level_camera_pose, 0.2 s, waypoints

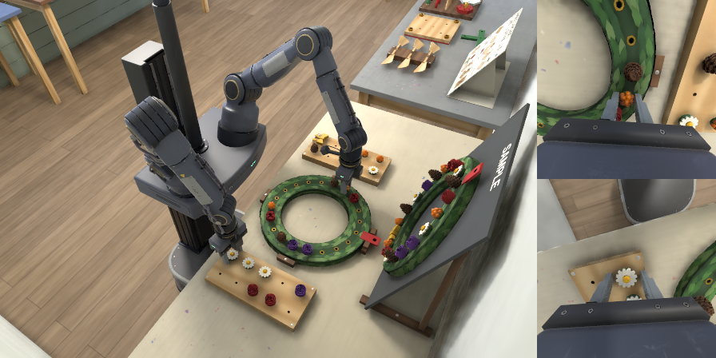R -167 1060 683, 0 100 1, 66 -1 75, 50. L 216 1055 939, 0 100 0, 53 0 85, 27. Base. Camera 1105, -4 73 68, 100 5 0
R458765421500600501566499575050 L554764485500600500553500585027 B500500500

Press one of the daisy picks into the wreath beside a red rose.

R458765421500600500565500576023 L554767485500600500553500585015
